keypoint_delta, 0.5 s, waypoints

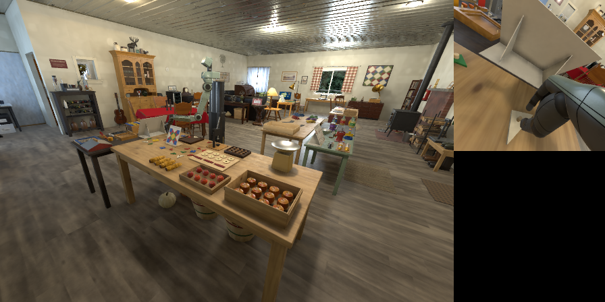R -813 700 2326, -1 100 0, -70 -1 71, 10, tips 19 36 149, 21 77 150, 8 52 90, -13 48 80. Base. Camera 756, 1 38 92, 100 -3 0

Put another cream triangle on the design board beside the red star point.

R498529497504501497498501503t500499500i500500500r500500499 B500500500
